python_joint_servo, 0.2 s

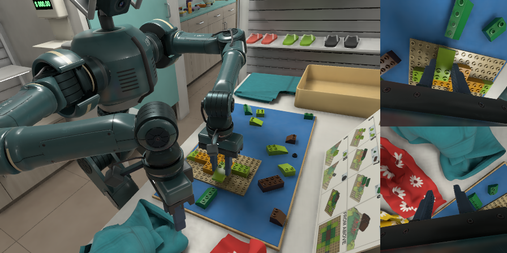R joints 100 63 -97 103 -85 91 -20, 450 -323 143, 0 0 -100, -86 51 0, 40. L joints 94 -2 -104 78 -83 77 -13, 440 -81 61, 1 0 -100, -100 1 -1, 30. Torso joints 344. Base. Camera 667 -559 543, -47 70 -53, 86 51 -9
right.servo_j([1.747, 1.107, -1.693, 1.796, -1.486, 1.587, -0.354])
right.gripper.move(0.040)
left.servo_j([1.638, -0.031, -1.819, 1.353, -1.455, 1.345, -0.218])
left.gripper.move(0.030)
torso.move(0.344)
base.move(0.000, 0.000, 0.000)

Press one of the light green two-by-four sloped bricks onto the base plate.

left.servo_j([1.638, -0.028, -1.819, 1.355, -1.455, 1.344, -0.216])
left.gripper.move(0.000)
